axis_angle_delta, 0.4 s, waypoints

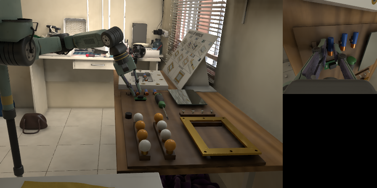R 663 124 34, 42 2 -91, 91 5 42, 16. Base. Camera 612 -876 366, 7 94 -33, 100 -6 5

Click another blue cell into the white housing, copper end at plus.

position: 0.1 0.0 0.0; rotation: 0.41 -0.78 -0.46 0.4; gripper: 0.0
base: 0.0 0.0 0.0
